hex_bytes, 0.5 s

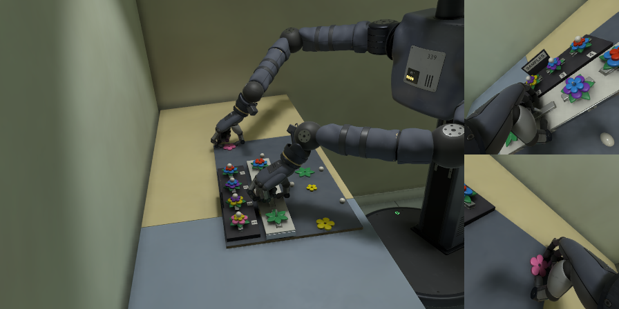R -74 661 1233, 0 100 0, -99 0 -11, 26, tips 16 18 107, 16 76 108, 6 43 74, -10 40 66, -21 39 59. L 45 643 866, 0 100 0, 99 0 11, 22, tips 17 -23 106, 16 -76 107, 6 -44 73, -10 -42 62, -22 -41 56. Camera 667, -5 49 87, 100 9 0

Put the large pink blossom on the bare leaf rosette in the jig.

801800800800800800B9280080080080080080080080080080080080080080080082D87568F7FE7FF86FE158067C67F68148587FD8008047F380181781180A811807
